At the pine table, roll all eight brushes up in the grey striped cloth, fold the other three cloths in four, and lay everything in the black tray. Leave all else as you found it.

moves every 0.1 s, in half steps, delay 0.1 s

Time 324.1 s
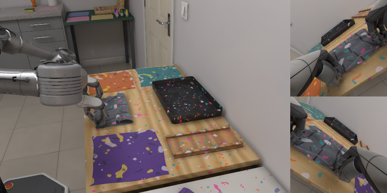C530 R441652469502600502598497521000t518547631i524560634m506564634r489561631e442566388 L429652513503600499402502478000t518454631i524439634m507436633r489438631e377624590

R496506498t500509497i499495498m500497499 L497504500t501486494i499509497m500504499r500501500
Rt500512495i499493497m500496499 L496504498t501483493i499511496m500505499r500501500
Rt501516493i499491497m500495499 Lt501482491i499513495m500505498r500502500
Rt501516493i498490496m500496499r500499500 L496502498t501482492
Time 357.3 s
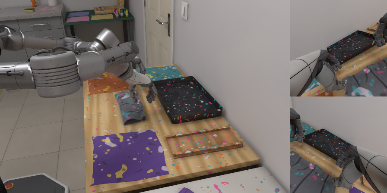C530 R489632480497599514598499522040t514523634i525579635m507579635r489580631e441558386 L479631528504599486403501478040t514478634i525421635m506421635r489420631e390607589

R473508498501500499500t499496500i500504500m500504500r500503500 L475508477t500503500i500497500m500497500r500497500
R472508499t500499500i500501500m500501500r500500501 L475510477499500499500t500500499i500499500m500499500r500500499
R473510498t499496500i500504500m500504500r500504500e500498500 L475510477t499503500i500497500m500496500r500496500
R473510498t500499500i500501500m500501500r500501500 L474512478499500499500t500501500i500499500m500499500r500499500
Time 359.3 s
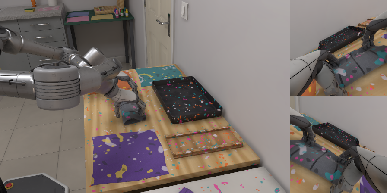C530 R474649479498599516598498522081t511502634i525599636m506599635r489600632e441566384 L466649516505599485402502478084t510499634i525399636m506399635r488398632e384621586

hold
hold
R499500501 L499500499
R499502501 L499502499
R500504500 L500504500
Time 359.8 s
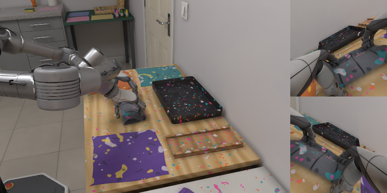C530 R474649479499599516598498522081t511502634i525599636m506599635r489600632e441566385 L466649516505599485402502478084t510499634i525398636m506399635r489398632e384621586

R500506500 L500504500
R500504500 L500504500
R500502500 L500502500
hold
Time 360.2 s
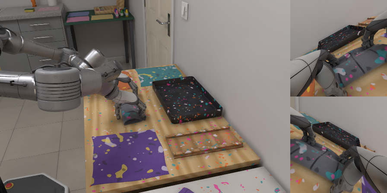C530 R475650479498599516598498522081t511502634i525599636m506599635r489600632e441567385 L467650516505599485402502478084t510499634i525398636m506399635r488398632e384621586

hold
R497498500
hold
Rt500501500m500499500r500499500 Lt500499500i500501500m500501500r500501500
Rt500502500r500497500 Lt500498500r500504500
R497498500t500507500i500498500m500498500r500495500 Lt500493500i500504500m500503500r500506500
Rt500501500m500499500r500499500 Lt500501500i500499500m500501500r500501500
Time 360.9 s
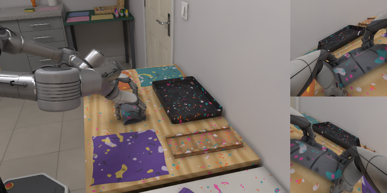C530 R475651479499599516598498522080t511503634i525599636m506599635r489599632e441567385 L467650516505599485402502478083t511499634i525399636m506399635r489399632e384622586

Rt500504500m500498500r500498500 Lt500495500i500503500m500502500r500502500
Rt500499500i500501500r500501500 Lt500501500i500501500r500499500
Rt500501500i500501500m500499500r500499500 Lt500496500r500502500
Rt500499500i500498500m500499500r500501500 Lt500491500i500504500m500503500r500504500
Rt500501500i500500499m500498500r500499500 L497498500t500500499i500501500m500502500r500501500
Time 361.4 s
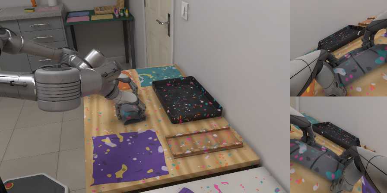C530 R475651479499599516598498522075t511507634i525598636m506597635r489596632e441567385 L467650516505599485402502478076t511494634i525402636m506402635r489403632e384622586

Ri500497500 Lt499500500i500501500r500501500
R497498500t500503500i500499500r500496500 L496500498t499504500r500498500
Rt500508500i500496501m500498500r500496500 Lr500499500
Rt499500500i500499500m500499500r500499500
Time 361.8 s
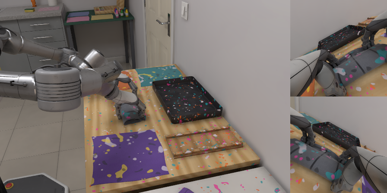C530 R475650479499599516598498522071t512508634i525596636m506596636r489594632e441567385 L466651516505599485402502478074t511494634i525404636m506403635r489404632e384622586

Rt500499500m500498500 Lt500499500i500501500m500502500r500502500
Rt500500499i500502500m500499500r500499500 Lm500501500r500503500
Rt500499500i500498500m500498500r500500499 Lt500492500i500504500m500503500r500505500
Lt500499500i500502500m500502500r500500499
Rr500501500 Lt500495500i500503500m500502500r500503500
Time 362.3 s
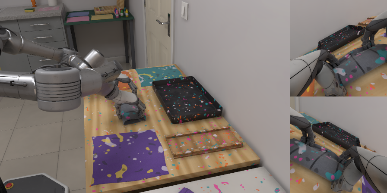C530 R475650479499599516598498522068t512510634i525595636m506594636r489593631e441567385 L466651516505599485402502478071t512492634i525405636m506404635r489406632e384622586

Lt500491500i500506500m500504500r500504500
Rt500501500m500498500r500498501 Lt500490500
Rt500503500i500499500m500499500r500496500 Lt500490499i499507500m500505500r500505500
R497498500t500510500i500495500m500497500r500495500 Lt500494499m500505500r500506500
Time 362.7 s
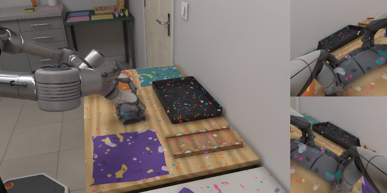C530 R475650479499599516598498522068t512509634i525593636m506593636r489593631e441567385 L466651516505599485402502478059t513484634i525410636m506408635r489410631e384622586

Rt501517499i500491500m500495499r500496500 L497498500t500497500i500505500m500505500r500506500
Rt501519498i499489499m500493499r500496500 Lt500498500i500504500r500505500
Rt500513498i499491499m500492499r500494500 Lt499500500i500501500m500502500r500502500
Rt500505499i500493499m500493500r500491500 Lt499503500i500497500m500499500r500497500
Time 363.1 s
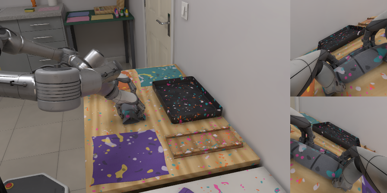C530 R475650479499599516598498522048t514523634i525586636m506588635r489588631e441567385 L466650516505599485402502478053t513483634i525414636m506412635r489415631e384622586

Rt499501500i500496500r500492500 Lt499505500i500495500m500497500r500494500
R499502499499500501500t499500500m500495500r500494500 Lt499505500m500497500r500494500
R496502498t499500500r500496500
hold
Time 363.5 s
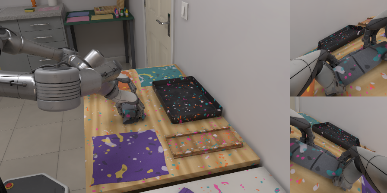C530 R475650479499599516598498522042t514524634i524580635m506584635r489579632e441567385 L466651516505599485402502478060t512487634i525410636m506410635r489411631e384622586

Rt499500500i501500500 Lt500499500i500501500m500502500r500501500
Rt499498500i500502500m500499500r500501500 Lt500496500m500501500r500504500
Rt499494500i500505500m500503500r500507500 L497498500t501492500i500503500m500502500r500506500
Rt499492500i500507500m500505500r500511500 Lt501489499i500505500m500503500
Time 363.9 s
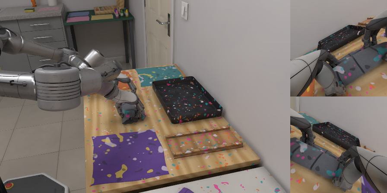C530 R475650479499599516598498522044t514522634i525580635m507583635r489577632e441567385 L466651516505599485402502478060t512487634i525410636m506411635r489411631e384622586

Lt500492499r500504500
Rm500503500 Lt500495499m500503499r500505500
Rm500501500 Lt500497500m500504500r500505500
Lt500498500m500503500
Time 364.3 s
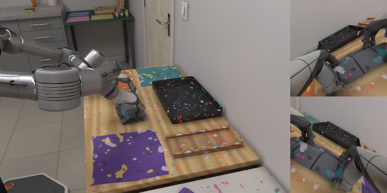C530 R474650479498599516598498522057t513514634i525587635m507588635r489588632e441567385 L466650516505599485402502478052t513481634i525414636m506412635r489415632e384622586

Rt500501500i500499500m500499500r500498500 Lt500498500
Rt500504500i500498500r500496500 Lt500499500r500501500
Rt501509500i500496500m500498500r500495500 Lt500501500i500499500m500501500r500498500
Rt501510499i500495500m500498500r500496500 Lt500502500m500500499r500496500
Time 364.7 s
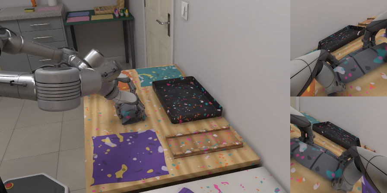C530 R474650479498599516598498522056t513515634i525587635m507588635r489586632e441567385 L466650516505599485402502478052t513482634i525415636m506414636r489417632e384622586

Rt500510499i500494500m500497500r500496500 Lt500501500i500501500m500502500r500498500
Rt500508499i500494500m500496500r500496500 Lt500499500
Rt500504500i500496500 Lt500496500m500501500r500504500
Rt500502500r500497500 Lt501491499i500504499m500502499r500505500
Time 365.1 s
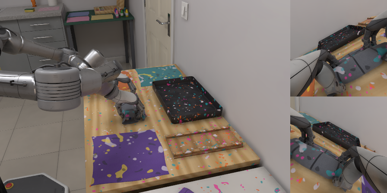C530 R474650479498599516598498522044t514524633i525582635m507585635r489581632e441567385 L466650516505599485402502478054t513485634i525415636m506414636r489414632e384622586

Rt500501500m500497500r500497500 Lt501488499i500506499m500503499
Rt499500500i500499500m500498500r500499500 L497500500t501482497i500509499m500505499
Rt499498500i500501500r500502500 Lt501489499i500505500m500503500r500504499
R497502500t499496500i500502500r500505500 Lt500492499i500503500
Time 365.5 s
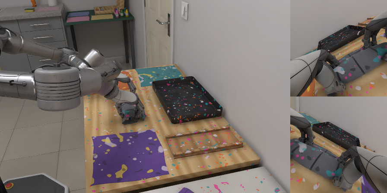C530 R474650479498599516598498522043t514523634i525581635m507584635r489579632e441567385 L466650516505599485402502478050t513482634i525417635m506414635r489416632e384622586

L499504499500500500500t500494500i500503500m500503500r500504500
Rt499497500 Lt500493499i500504499r500504500
Rt500498501 Lt500494500i500503500m500503500
Rm500498500 Lt500495500
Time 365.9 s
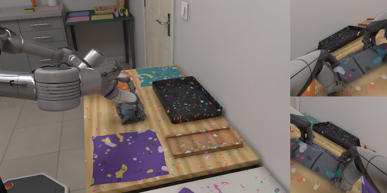C530 R474650479498599516598498522049t513518634i525583635m507584635r489583632e441567385 L466650515506599485402502478044t514479634i525420635m507417635r489420632e384622586

Lt500496500i500501500r500503500
Rt500501500 Lr500504500
Rt500502500 Lt500497500
Rm499498500
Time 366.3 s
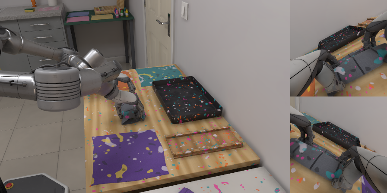C530 R474650479498599516598498522050t513517634i525583635m507583635r489583632e441567385 L466650515506599485402502479044t514480634i525421635m507417635r489421632e384622586

Rt500502500 Li500499500
Rt500502499 Lt500497499
Rt500502499 Lr500501500
Rt500502499m500498499
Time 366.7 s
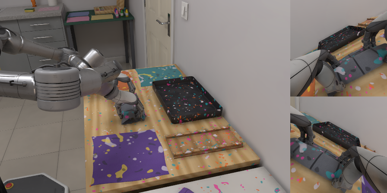C530 R474650479498599516598498522048t513518634i525583635m506583636r489583632e441567385 L466650515506599485402502479045t514480634i525420635m507418635r489422632e384622586

Rt500502500 Lt500498500
Rt500501500
Rm501499500 L496506501500500500500m500500501r500499500
R497500500i500501500m501500500r500501500 L494506500t500499500i500499500m500500501r500498500
R497500500500500497500 L493506498501500499500t499503500i500495500m500496500r500493500
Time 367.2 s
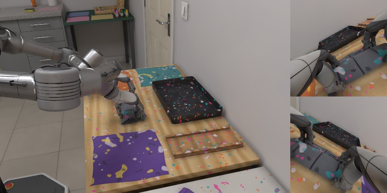C530 R474650479498599516598498522048t513519634i525583635m506582635r489583632e441567385 L466650515506599485402503479045t514480634i525420635m507418636r489421632e384622586

R496500498t500500501 L490506498500500497500t500501500i500498500m500500499r500497500
R496500498t500499500i500501500m500501500r500501500 L490506498500500497500t499504500i500496500m500497499r500494500
R497500500501500499500 L492504500t499507500i500495500m500495500r500493500
R497502500502500496500t500498499i500501500m500502500r500501500 L493504498501500499500t499508500i500493501m500494501r500492500
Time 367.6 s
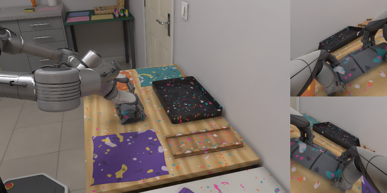C530 R474651479499599516598497522050t513518634i525584635m507584635r489584632e441567385 L465650515508599486402505479052t513483634i525415635m507414635r489415632e383623586

R496500498t500499500 L496504498t499505500i500494501m500495501r500495500
Rt500499500i500501500r500501500 L499504499t500501500i500498500r500499500
R497500500t500499500 L497506500m500501500
Rt500499500 Li500501500
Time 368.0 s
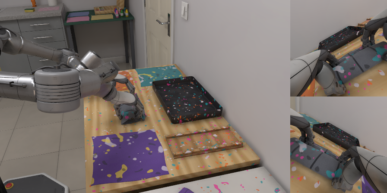C530 R474651479501599516597495522052t513517634i525585635m507585635r489585632e441568384 L464651515508599487402505479063t512488634i525409636m507408636r489409632e382623586

Li500501500
R497500500501500499500
hold
hold
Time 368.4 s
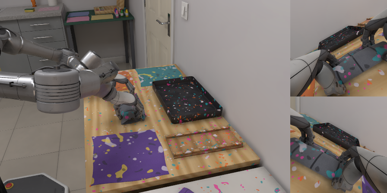C530 R473651479502599517597495522053t513517634i525585635m507585635r489586632e441568384 L464651515508599486402505479061t512488634i525410636m507410636r489409632e382623586

R500500500t500500501i500499500r500499500 Lt500499500m500501500
Rm500499500 Lt500497500i500501500r500504500
L500504500t500493500i500504500m500502500r500506500
Rt500501500r500499500 Lt501490499i499506499m500503499r500506500
Rt500502499i500499500r500498500 Lt501488499m500504499
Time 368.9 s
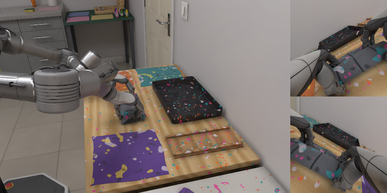C530 R474651479501599517597495522052t513517635i525584635m507585635r489585632e441568384 L464651515508599486402505479059t512487634i525413636m507411636r489414632e382623586

Rt501507499i499497500m500499500r500495500 L501504499t501489499i500505499m500504499r500503500
Rt501512499i499494500m499497500 L500504500t500492500i500504500r500504500
Rt501510499 Lt500495500i500503500
Rt500507499r500497500 Lt500496500m500502500r500505500
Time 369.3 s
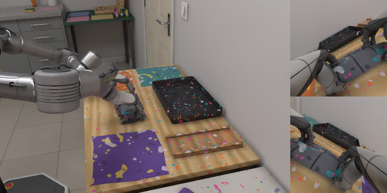C530 R474651479502599517597495522047t514521634i525583635m506585635r489581632e441568384 L465651515509599487402506479052t513483634i525415635m507413635r489415632e382623586

Rt500504500i500497500r500497500 Lt500497500i500501501r500501500
Rt500503500 Lt500498500
Rt500503500 Lt500496499i500502500
Rt500502500i500499500r500500499 L499506499
R500502500t500499500r500503499 L500506500t500493499i500504499m500503500
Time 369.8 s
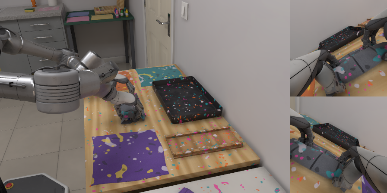C530 R474651479502599517597494522046t514521634i525581636m506584635r489579632e441568384 L465651515509599487402506479053t513483634i525415635m507413635r489415632e382623586

Rt500500499m501496500 Lt501488499i500506500m500504500r500502499
Rt500501500m501496500 Lt501488499
Rm500498500r500500501 Lt500492500i500503500
Rt500503500m500496500r500499500 L500506500t500493500r500501500
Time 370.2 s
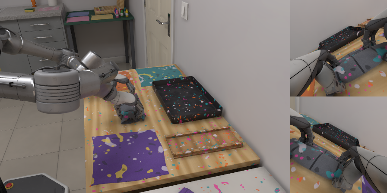C530 R474651479502599517597494522047t513519634i525581636m507583636r489582631e441568384 L465651515509599487402506479051t513482634i525416635m507413635r489415631e382623586

Rt500505499i500496499m500498499r500495500 Lt500493500
Rt501508499i500495499m500497499r500495500 Lt500492499
Rt501508499i500495499 Lt500492499
Rt500508499r500497500 Lt500492499
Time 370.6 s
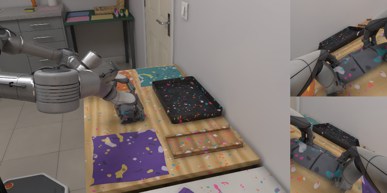C530 R474651479502599517597494522046t513520634i525580635m507583635r489578631e441568384 L465651515509599487402506479051t513482634i525417635m507413635r489415631e383623586

R499502501t500508499 Lt500492499
Rt500508499 L500506500t500492499
R500502500t500508499 Lt500492499
Rt500508499 L500506500t500492499
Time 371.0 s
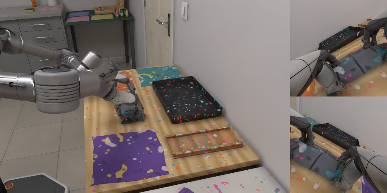C530 R474651479502599517597494522045t514520634i525579635m507583635r489577632e441568384 L466651515509599487402506479051t513482634i525417635m507413635r489415631e383623585

Rt500508499 Lt500492499
Rt500507499 L500506500t500492499
R499502501t500507499 Lt500492499
Rt500508499 Lt500492499
Rt500508499 L500506500t500492499
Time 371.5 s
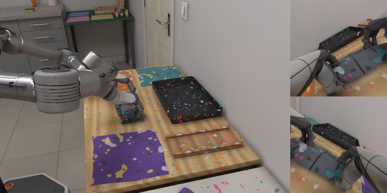C530 R474651479502599517597494522045t514520634i525579635m507583635r489577632e441568384 L466651515509599487403506479051t513482634i525417635m507413635r489415631e383623585

Rt500507499 Lt500492499
Rt500507499 Lt500492499
Rt500507499 Lt500492499
Rt500507499 Lt500492499
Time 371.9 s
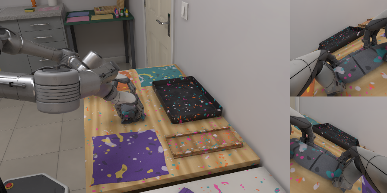C530 R474651479502599517597494522044t514520634i525579635m507583635r489577632e441568384 L466651515509599487402506479051t513482634i525417635m507413635r489415631e383623585

Rt500507499 Lt500492499
Rt500507499 Lt500492499
Rt500507499m500497500 Lt500492499
Rt500507499 Lt500492499
Rt500508499i499496500 Lt500492499
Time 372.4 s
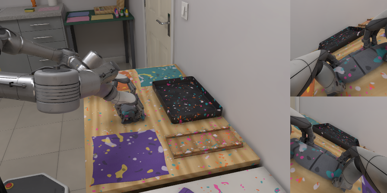C530 R474651479502599517597494522044t514521634i525579635m507583635r489577632e441568384 L466651515509599487402506479051t513483634i525417635m507413635r489415631e383623585

Rt500508499i499495500 Lt500492499
Rt501509499 Lt500492499
R500502500t500508499 Lt500492499
Rt500507499r500499500 Lt500492499
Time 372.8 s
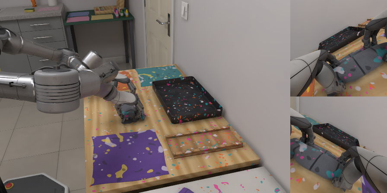C530 R474651479502599517597494522044t514521634i525579636m507583635r489576631e441568384 L466651515509599487402506479051t513482634i525417635m507413635r489415631e383623585

Rt500507499m500496499 Lt500492499
R497502500t500507499r500499500 Lt500492499
Rt500508499 Lt500492499
Rt501509499i500495499 Lt500492499
